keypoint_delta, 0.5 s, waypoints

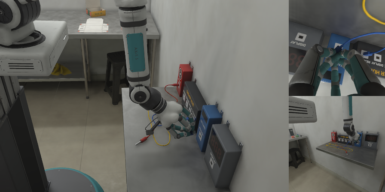R 193 619 718, 75 66 2, 36 -44 82, 8, tips 0 -18 145, 12 2 146, 1 7 143, -10 3 144, 3 -4 139. Camera 1511, 2 55 83, 100 -4 0

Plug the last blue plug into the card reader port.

R506523512464515444470528426t500508496i484500490m497489493r512494492l501506498
